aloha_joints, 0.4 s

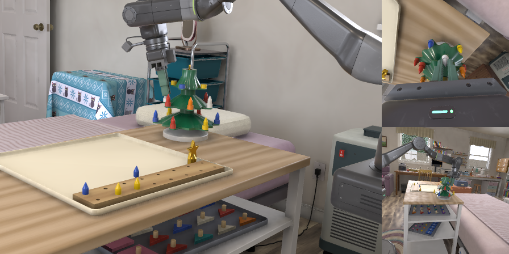R joints -17 68 31 -5 94 158, 735 113 924, -19 -16 -97, 63 -77 0, 10. Torso joints 447. Base. Camera -381 1074 1158, 70 -67 -22, -68 -73 6
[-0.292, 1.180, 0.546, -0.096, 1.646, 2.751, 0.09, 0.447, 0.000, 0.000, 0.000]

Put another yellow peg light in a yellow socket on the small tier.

[-0.293, 1.178, 0.535, -0.096, 1.659, 2.751, 0.20, 0.447, 0.000, 0.000, 0.000]
